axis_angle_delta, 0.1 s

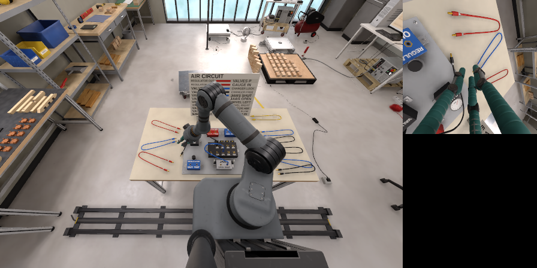R 478 312 132, 12 52 -84, -26 84 48, 24. Base. Head 0 57. Camera 10 169 971, 54 0 -84, 0 -100 0

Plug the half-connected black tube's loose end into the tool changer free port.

position: 0.0 0.0 0.8
base: 0.0 0.0 0.0
